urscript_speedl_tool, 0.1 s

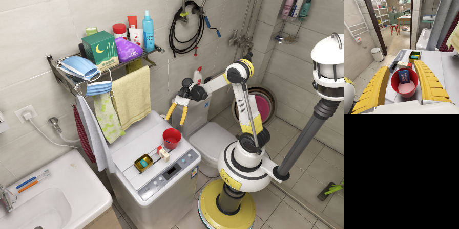R 16 999 912, -35 47 -81, -93 -10 35, 72. Camera 2076, 0 71 70, 100 0 0

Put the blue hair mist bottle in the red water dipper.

speedl(in_tool([0.181, 0.045, -0.149, -0.38, 0.07, 0.20]), a=5)
rq_move(90)
